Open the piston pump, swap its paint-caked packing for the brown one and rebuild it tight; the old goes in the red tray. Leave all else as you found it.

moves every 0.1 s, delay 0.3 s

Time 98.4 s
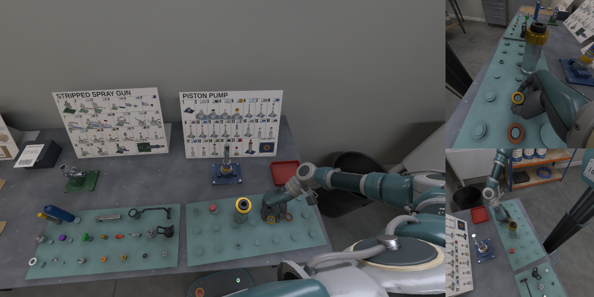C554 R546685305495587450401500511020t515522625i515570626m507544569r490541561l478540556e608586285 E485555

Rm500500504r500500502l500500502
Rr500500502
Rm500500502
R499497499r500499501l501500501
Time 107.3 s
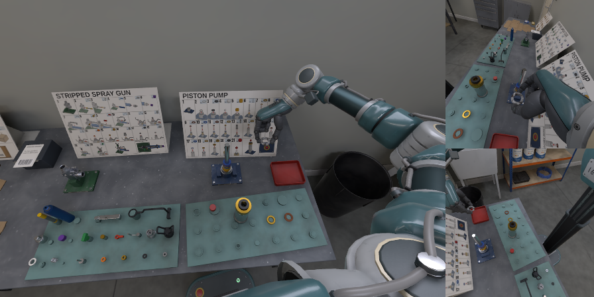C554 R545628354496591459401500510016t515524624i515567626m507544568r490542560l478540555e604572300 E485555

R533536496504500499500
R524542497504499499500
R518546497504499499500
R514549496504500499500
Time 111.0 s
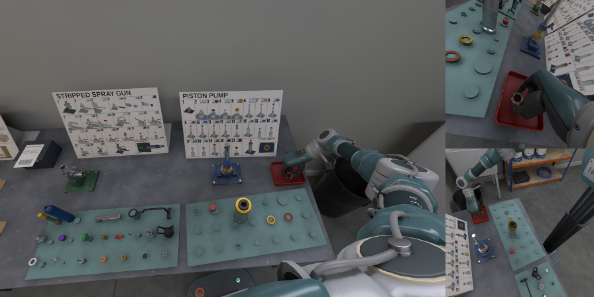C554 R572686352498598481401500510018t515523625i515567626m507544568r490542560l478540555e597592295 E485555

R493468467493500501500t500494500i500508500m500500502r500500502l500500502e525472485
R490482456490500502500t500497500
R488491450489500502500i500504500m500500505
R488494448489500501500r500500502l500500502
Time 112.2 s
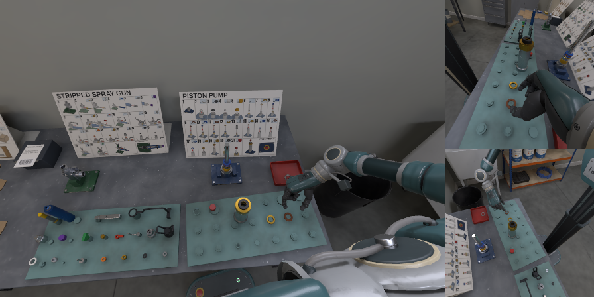C554 R563672309495587451401500510027t515518625i515575625m506543574r490541565l479540559e615575280 E485555

R499511499
R499505500
R500503499
hold
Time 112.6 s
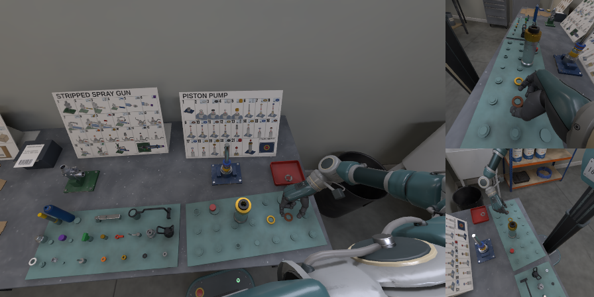C554 R563680308495586450401500510027t515518625i515575625m506543574r490540566l479539560e612580282 E485555

hold
hold
R499504499
R499508500
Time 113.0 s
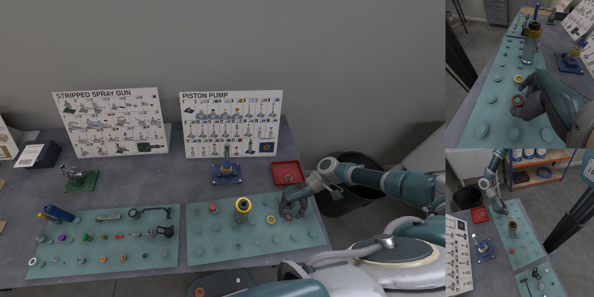C554 R563681308495587450401500510027t515518625i515575625m506543574r490540566l479539560e612581282 E485555

R499509500
R499507499
R499504499
R499502499
hold
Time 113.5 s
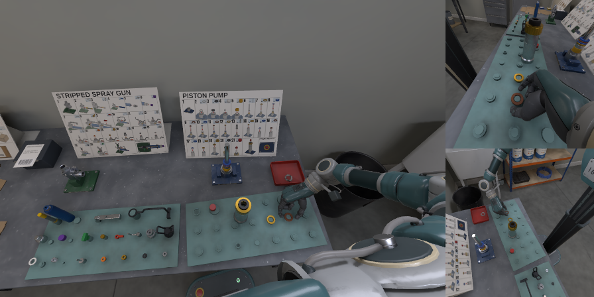C554 R563684308495587450401500510027t515518625i515575625m506543574r490540566l479539560e610584282 E485555

hold
R500500499t500501500
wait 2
Rt500503500i500498501
Rt500505500i500493500
R499500498i500490500
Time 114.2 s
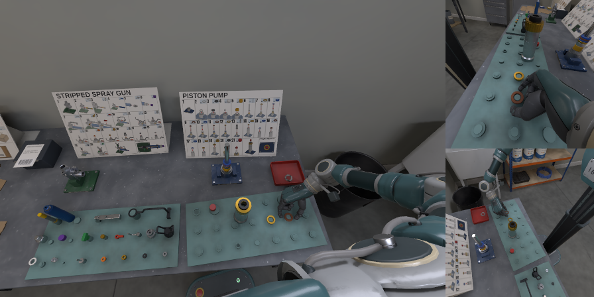C554 R563685308495587450401500510026t515518625i515575625m506543574r490540566l479539560e610584283 E485555

R499500498t500505500i500494500
Rt500505500i500494500
Rt500505500
Rt500502499i500496499
Rt500503499i500494498m500500497r500501498l501501498
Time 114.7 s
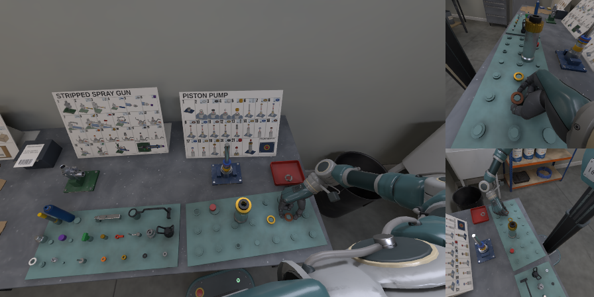C554 R563685308495587450401500510018t515524625i515569626m506543574r490540566l479539560e610584282 E485555

Rt500505499i500492498r500500497l501500497
Rm500500497
Rm500500497r500500497l500500498
R500497499
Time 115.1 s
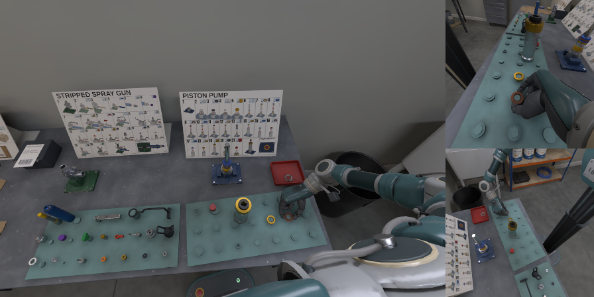C554 R563685308495587450401500510016t515524624i515567625m506544572r490540564l479539558e610584282 E485555

R500494499
R499489499m500500499r499501499l500501499
R498485499
R498474500
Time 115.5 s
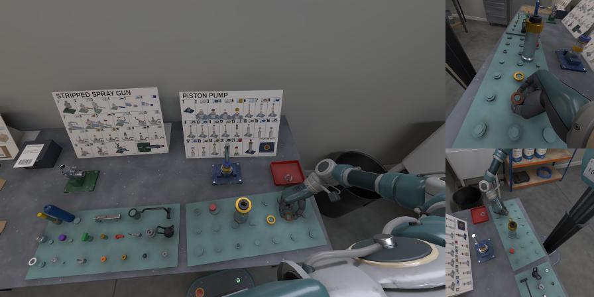C554 R563684308495587450401500510016t515524625i515567625m506544569r490540562l479539556e611583282 E485555

R497464501
R493456505
R486452510
R480452515
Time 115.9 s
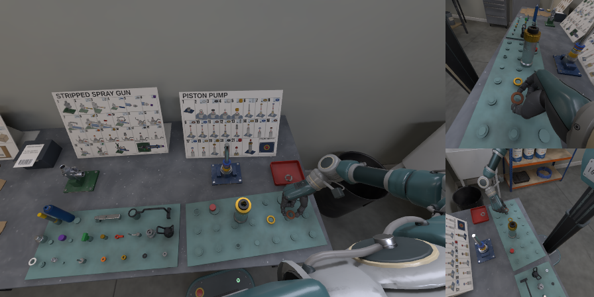C554 R563674309495587450401500510016t515524625i515567625m506544569r490541561l479540555e614576281 E485555

R476454517
R475455519
R475455519
R473457520e496496511
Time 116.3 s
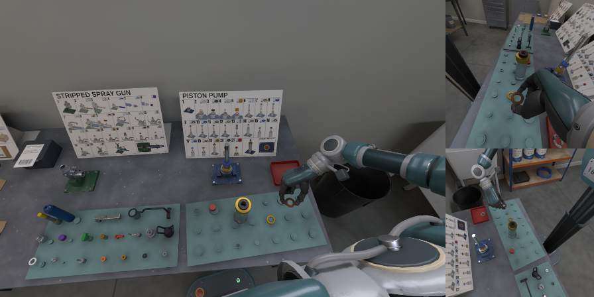C554 R555653315495587451400500510016t515524625i515567625m506544569r490541561l478540555e617568281 E485555

R471460521
R467465525
R464471528
R461480530500501500500
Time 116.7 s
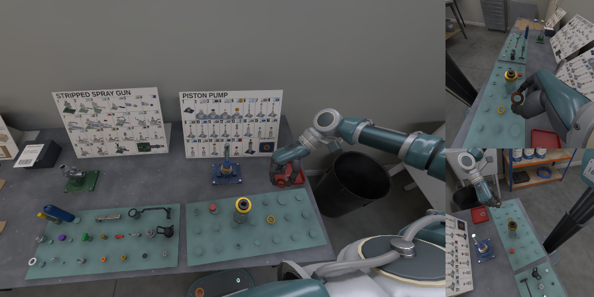C554 R544635324496587450400500510016t515524625i515567625m506544569r490541561l478540555e615566286 E485555

R459488532
R457495533
R457499532
R459501531e461511531
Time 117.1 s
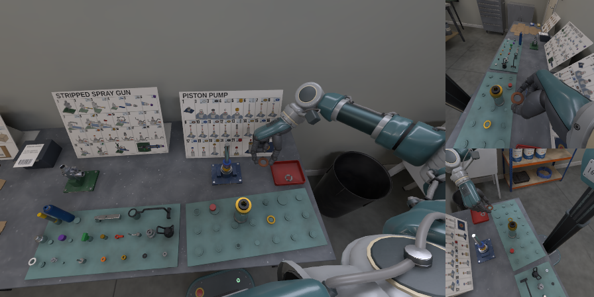C554 R528625336495587450401501510016t515524625i515567625m506544569r490541561l478540555e605573297 E485555

R462502529e462507528
R470503523e468505521
R479505515
R489507507
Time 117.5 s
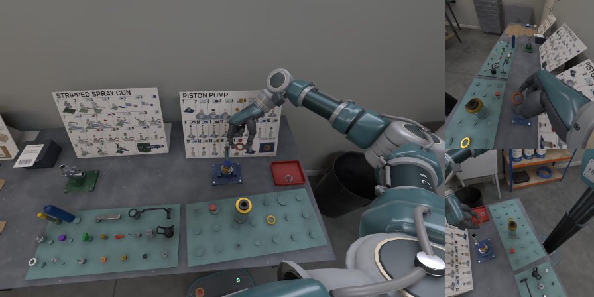C554 R511626350495586450401501510016t515524625i515567625m506544569r490541561l478540555e588579311 E485555

R496509501
R499507498
R499503498
R499501499
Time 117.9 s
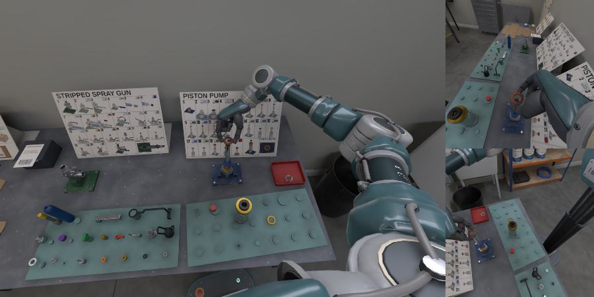C554 R505629355495587450401501510016t515524625i515567625m506544569r490541561l478540555e582581314 E485555

hold
R499500499
hold
hold
